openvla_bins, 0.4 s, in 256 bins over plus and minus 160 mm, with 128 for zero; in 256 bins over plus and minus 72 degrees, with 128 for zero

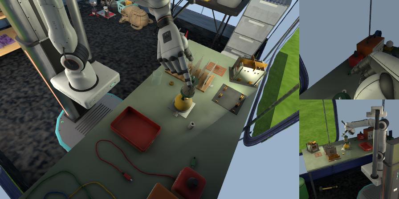R 167 -124 647, 56 60 57, -21 77 -61, 98, tips 21 -15 176, 22 148 177, 9 62 108, -14 57 94, -30 56 84. Base. Camera 684, 7 -60 -80

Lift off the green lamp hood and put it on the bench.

130 133 132 128 128 128 155 128 139 129 128 118 129 128 127 126 128 128 128 128 128 128 128 128 128
